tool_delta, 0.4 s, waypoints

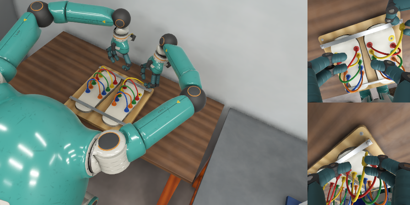R 98 898 865, -29 95 -10, 46 5 -88, 23, tips 0 -22 130, 12 18 131, -12 18 131. L -25 832 893, 3 100 -2, 69 -3 -72, 42, tips 0 30 130, 12 -29 131, -12 -29 131. Base. Camera 1752, 12 76 64, 99 -15 0

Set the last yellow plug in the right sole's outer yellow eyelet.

R530553445498511515509t500496500i500506500m500506500 L494564502472508550499i500500500m500500500 B500500500
